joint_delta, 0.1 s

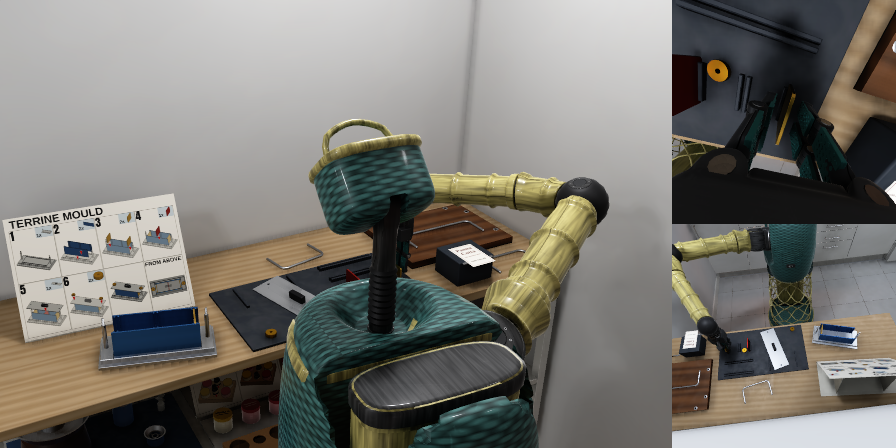R joints 118 60 57 100 102 79 31, 745 -413 66, 0 0 -100, 8 -100 0, 30. Torso joints 591. Base. Camera -885 509 1073, 82 -38 -43, -41 -91 1

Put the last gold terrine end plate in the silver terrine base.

R500500500500501500500470 B500500500
